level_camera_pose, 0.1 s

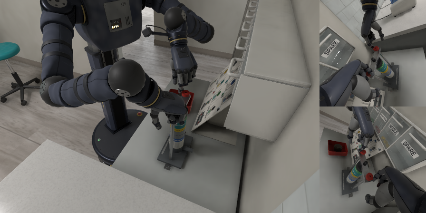R 22 407 375, 0 100 1, 90 0 44, 26, tips 15 20 124, 15 79 125, 6 44 74, -10 40 66, -22 39 60. L 65 406 552, 0 100 -1, -28 1 96, 24, tips 15 -19 124, 16 -73 125, 7 -43 74, -10 -40 66, -22 -39 59. Camera 661, 0 68 74, 100 0 0
R505602344500600501590500544026t500500500i500500500m500500500r500500500l500500500 L516601388500600499472501596024t500500500i500500500m500500500r500500500l500500500

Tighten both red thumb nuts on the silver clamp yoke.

R502602345500600501590500544024i500495500 L522602389500600500472501596024t500499500i499499500
